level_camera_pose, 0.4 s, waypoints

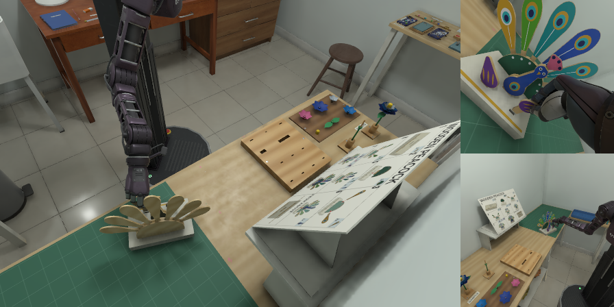R -211 736 385, -18 94 -28, 30 -22 -93, 0, tips 13 34 104, 20 43 106, 5 44 105, -8 36 47, -18 35 42. Base. Camera 791, 6 78 63, 100 -8 0
R447684346482594472530478407000t500500500i500500500m500500500r500500500l500500500 B500500500

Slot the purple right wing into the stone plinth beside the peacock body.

R447685346480594473526478406000t508539473i492475485m498480486
